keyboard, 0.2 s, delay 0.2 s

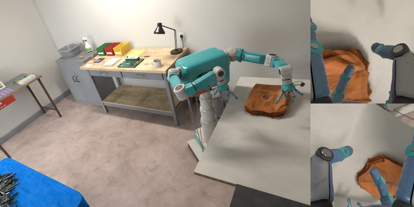R 296 970 1391, 14 99 -4, 74 -7 67, 44, tips 0 -29 124, 95 0 110, 0 29 123, -96 0 109. L 714 1038 1314, 9 97 -24, 13 -25 -96, 43, tips 0 28 123, 90 0 114, 0 -29 123, -92 0 112. Base. Camera 2000, -13 54 83, 97 23 0

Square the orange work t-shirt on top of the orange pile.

L> d9 f11 s1 i1 q2 j1
